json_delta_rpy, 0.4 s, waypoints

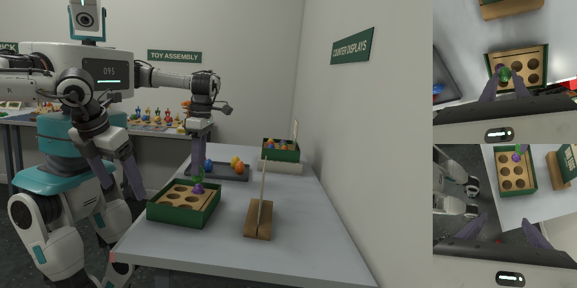R 398 -238 921, 5 42 -91, 99 -12 0, 100. L 457 38 899, -1 0 -100, 15 -99 -1, 38. Base. Camera 847 -767 1200, -37 90 -24, 92 39 5

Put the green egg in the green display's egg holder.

{"right": {"position": {"x": -0.2, "y": 0.2, "z": 0.3}}, "left": {"position": {"x": 5.8, "y": -44.3, "z": -13.5}, "rotation": {"roll": -0.3, "pitch": -0.3, "yaw": 0.0}, "grip": 0.27}}
